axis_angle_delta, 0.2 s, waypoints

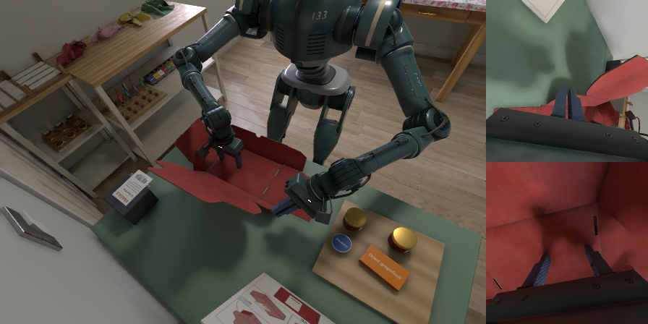R 499 -68 15, 0 0 -100, 2 -100 0, 66. L 609 188 78, 49 -58 -65, 1 -75 67, 6. Base. Camera 855 338 704, -43 -42 -80, -55 82 -14

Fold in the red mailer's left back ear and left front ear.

right position: 0.0 -0.1 -1.1; rotation: -0.69 -0.25 -0.68 0.1; gripper: 6.7
left position: 1.9 -1.9 -2.4; rotation: -0.56 -0.81 0.18 1.1; gripper: 0.0
base: 0.0 0.0 0.0
